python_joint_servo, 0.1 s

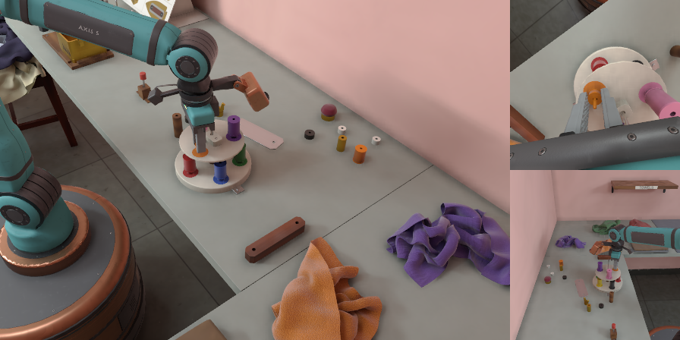R joints 45 -8 113 0 75 -29, 418 -354 115, 0 0 -100, 27 96 0, 19. Base. Camera 28 -1089 817, 44 58 -69, 82 -58 3
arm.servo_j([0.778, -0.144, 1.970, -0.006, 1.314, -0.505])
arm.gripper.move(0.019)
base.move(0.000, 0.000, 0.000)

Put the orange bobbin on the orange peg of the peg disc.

arm.servo_j([0.780, -0.140, 1.987, -0.005, 1.293, -0.507])
arm.gripper.move(0.000)
